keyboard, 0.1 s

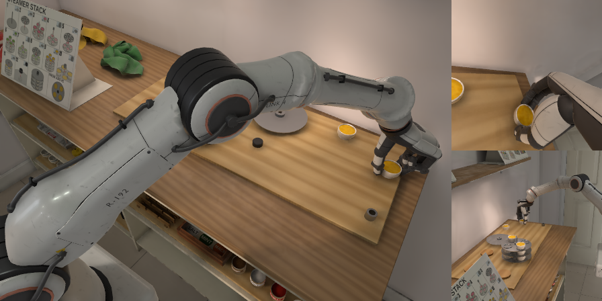R 454 626 573, 0 100 0, 98 0 20, 48, tips 22 31 177, 34 100 178, 9 100 178, -14 58 92, -30 56 83. Base. Camera 1514, 1 70 71, 100 -1 0

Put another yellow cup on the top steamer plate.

> a2 r5 w1 x16 thumb 0 1 0 middle 0 -1 -1 ring 0 0 -1 little 0 1 -2
